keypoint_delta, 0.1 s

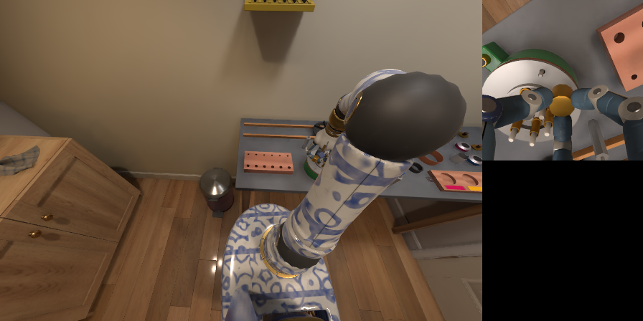R 314 545 390, 0 100 1, -46 -1 89, 18, tips 0 -18 145, 14 9 144, -14 8 144. Base. Camera 672, 0 83 56, 100 0 0

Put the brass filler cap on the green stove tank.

R540490465490500509510501486t500513494i486491491m513492493 B500500500
